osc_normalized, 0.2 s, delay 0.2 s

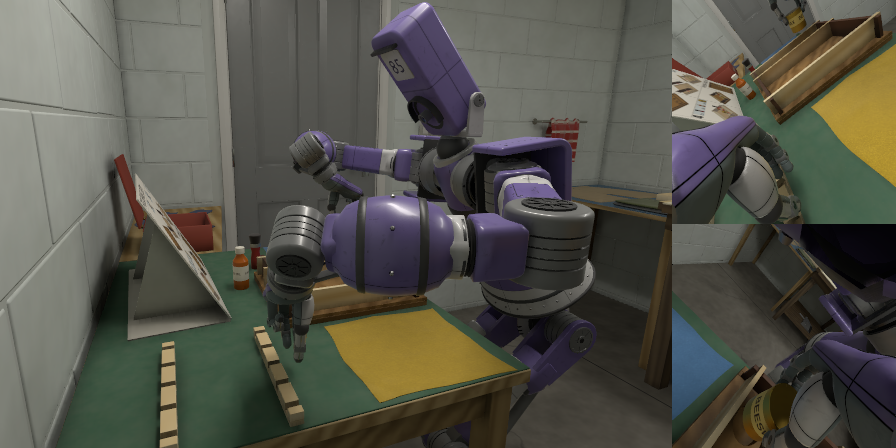R 318 -150 137, -4 19 -98, -97 -25 -1, 48, tips 15 14 124, 25 77 125, 6 77 125, -10 42 56. L 504 302 62, 0 0 -100, -10 99 0, 28, tips 15 -25 124, 23 -68 126, 6 -68 125, -10 -40 66. Base. Camera 559 883 395, -19 -95 -23, -98 20 1

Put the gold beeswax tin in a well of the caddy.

[-0.004, 0.002, -0.015, 0.000, 0.000, 0.000, 0.31, 0.000, 0.000, 0.000, 0.000, 0.000, 0.000, 0.000, 0.000, 0.000, 0.000, 0.000, 0.000, 0.000, 0.000, 0.000, 0.000, 0.000, 0.000, 0.41, 0.000, 0.000, 0.000, 0.000, 0.000, 0.000, 0.000, 0.000, 0.000, 0.000, 0.000, 0.000, 0.000, 0.000, 0.000]
